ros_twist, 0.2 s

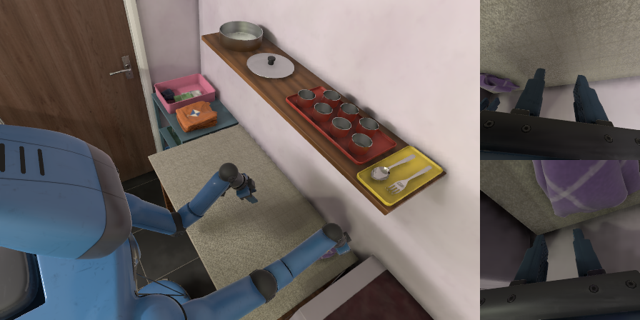R 831 -235 67, 53 -14 -84, 26 97 0, 36. L 612 129 145, 50 -17 -85, 46 88 9, 40. Base. Camera 127 -370 1147, 41 52 -75, 83 -55 7

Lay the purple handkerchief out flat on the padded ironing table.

right_twist: {linear: {x: 0.017, y: 0.002, z: -0.066}, angular: {x: 0.00, y: 0.00, z: 0.00}}
right_gripper: {position: 0.036}
left_twist: {linear: {x: 0.000, y: 0.000, z: 0.000}, angular: {x: 0.00, y: 0.00, z: 0.00}}
left_gripper: {position: 0.040}
cmd_vel: {linear: {x: 0.000, y: 0.000}, angular: {z: 0.00}}
